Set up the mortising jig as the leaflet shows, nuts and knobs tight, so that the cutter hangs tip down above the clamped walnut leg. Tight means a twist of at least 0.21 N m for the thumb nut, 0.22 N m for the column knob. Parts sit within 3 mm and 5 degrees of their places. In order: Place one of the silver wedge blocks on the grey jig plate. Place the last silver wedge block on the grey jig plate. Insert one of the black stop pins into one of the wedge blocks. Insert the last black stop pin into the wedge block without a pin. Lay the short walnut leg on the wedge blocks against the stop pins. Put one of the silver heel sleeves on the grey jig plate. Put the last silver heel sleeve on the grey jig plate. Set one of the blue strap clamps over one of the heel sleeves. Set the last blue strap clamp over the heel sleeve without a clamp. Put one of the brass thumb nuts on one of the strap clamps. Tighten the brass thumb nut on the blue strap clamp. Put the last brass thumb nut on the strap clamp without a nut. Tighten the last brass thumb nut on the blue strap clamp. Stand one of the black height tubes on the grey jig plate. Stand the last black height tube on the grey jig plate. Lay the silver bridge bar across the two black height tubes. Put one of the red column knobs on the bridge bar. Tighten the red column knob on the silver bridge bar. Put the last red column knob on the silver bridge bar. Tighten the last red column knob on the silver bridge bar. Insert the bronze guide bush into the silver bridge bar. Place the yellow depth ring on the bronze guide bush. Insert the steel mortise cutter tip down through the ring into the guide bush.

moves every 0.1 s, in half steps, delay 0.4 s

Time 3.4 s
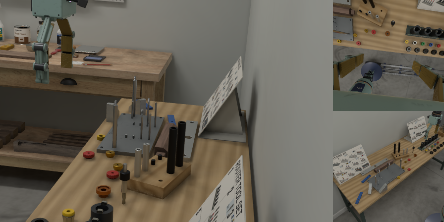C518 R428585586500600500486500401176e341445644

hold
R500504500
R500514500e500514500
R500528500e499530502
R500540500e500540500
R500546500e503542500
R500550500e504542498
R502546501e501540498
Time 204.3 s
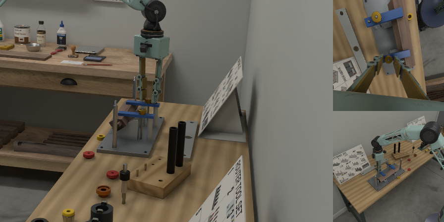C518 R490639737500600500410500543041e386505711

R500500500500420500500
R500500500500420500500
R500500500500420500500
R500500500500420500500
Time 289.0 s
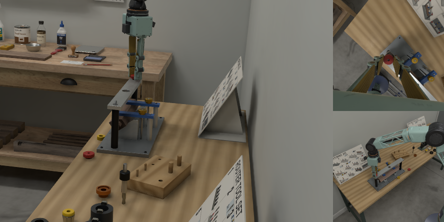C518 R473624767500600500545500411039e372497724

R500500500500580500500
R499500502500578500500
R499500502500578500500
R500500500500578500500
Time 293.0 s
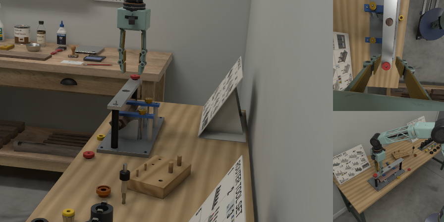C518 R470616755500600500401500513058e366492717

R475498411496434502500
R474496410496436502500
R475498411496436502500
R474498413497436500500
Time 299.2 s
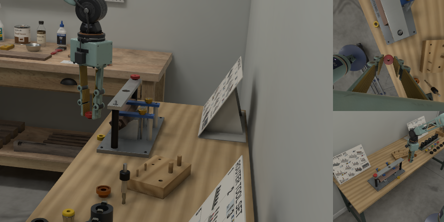C518 R443630659501600500584499446038e347479675

R526474522502432501500
R524476521500434500500
R524476521501434498500
R523476522501432498500
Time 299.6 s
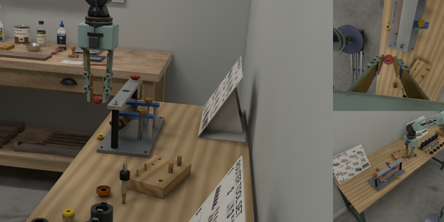C518 R448619664500600499600500493038e345478678

R523478522500434500500
R524478521500436500500
R523484519502438501500
R521490518501442498500
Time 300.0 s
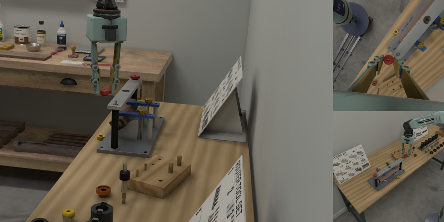C518 R454613668500600499590500544038e347479679

R518506515501452498500
R512516510501466498500
R508530506500480500500
R503534503500492500500
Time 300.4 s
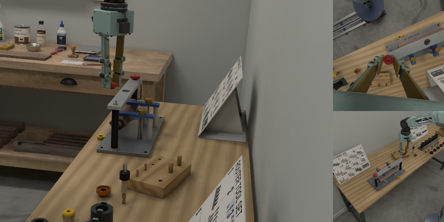C518 R459608673500600499557501582038e350480681

R502528501
R498516499501500498500
R498506499
hold
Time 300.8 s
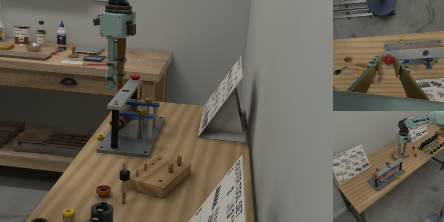C518 R462612676499600500532501595038e353481682

hold
R500510500
R500522500
R502526501
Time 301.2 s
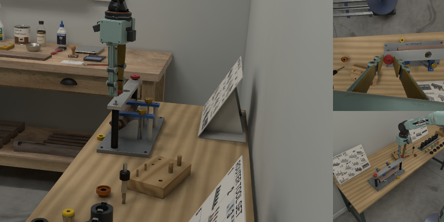C518 R462616676500600500531500595038e355482682

R500522500
R500518500
R500516500
hold
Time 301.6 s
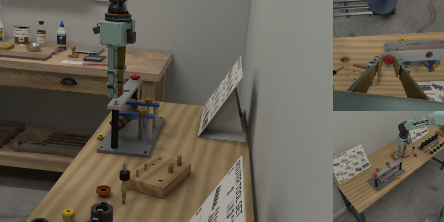C518 R462618676500600500531500595038e356483682

hold
R500502500500520500500
R500502500500544500500
R500502500500562500500
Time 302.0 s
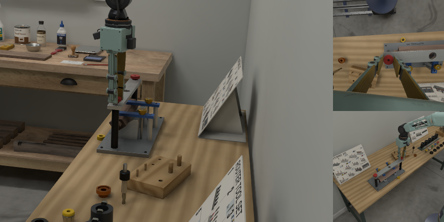C518 R462623675500600500531500595039e358484681

R500502500500574500500
R500502500500580500500
R499502502500582500500
R499502502500582500500
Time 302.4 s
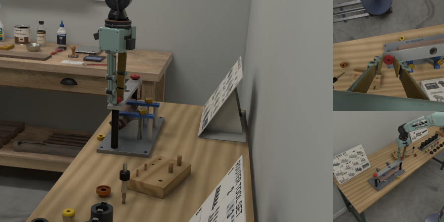C518 R462623675500600500541500591038e357483681

R499502502500580500500
R499502502500580500500
R499502502502582501500
R498502499502582501500
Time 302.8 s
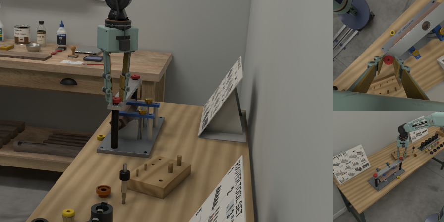C518 R462623675500600500588500548038e357483682

R498502499501580498500
R499502502500580500500
R499502502500582500500
R499502502500582500500
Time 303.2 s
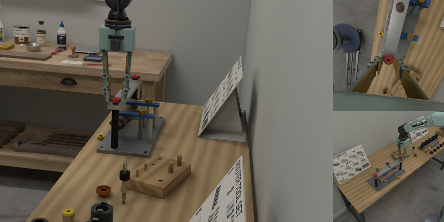C518 R462623675500600499599500488038e357483682

R499502502500580500500
R499502502502580501500
R497502500502580501500
R497500500501582498500
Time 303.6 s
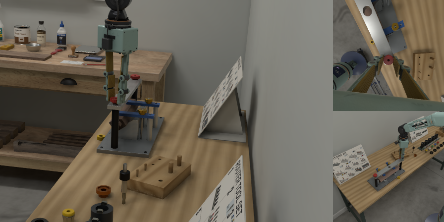C518 R462623675500600499573499432038e357483682

R499500502500582500500
R499500502500580500500
R502500501502580501500
R500500500503580500500
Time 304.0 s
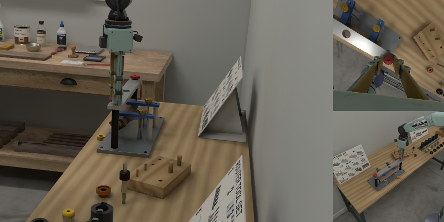C518 R462623675500600499528499404038e358484682

R500500500500580500500
R500500500500580500500
R500500500501580498500
R500500500501580498500
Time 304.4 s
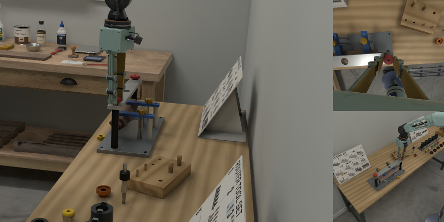C518 R462623676500600499460499408038e357484682

R500500500501580498500
R500500500501580498500
R500500500501580498500
R500500500501580498500
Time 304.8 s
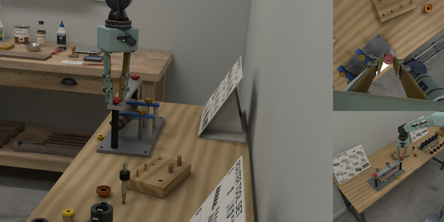C518 R462623676500600499414500449038e358484682

R500500500501578498500
R498500499500580500500
R498500499500580500500
R498500499498578499500
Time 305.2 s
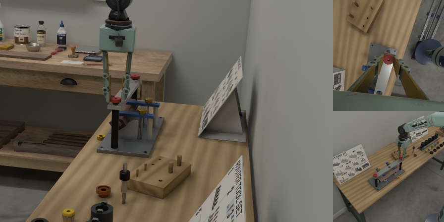C518 R462623676500600500400500509038e358484682

R497500500498580499500
R497500500500578500500
R497500500500568500500
R497500500498552499500
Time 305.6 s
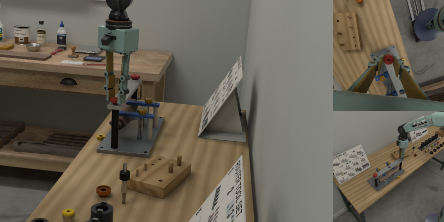C518 R462623676500600500424500565038e358484681

R497500500500530500500
hold
hold
R497500500500500500514
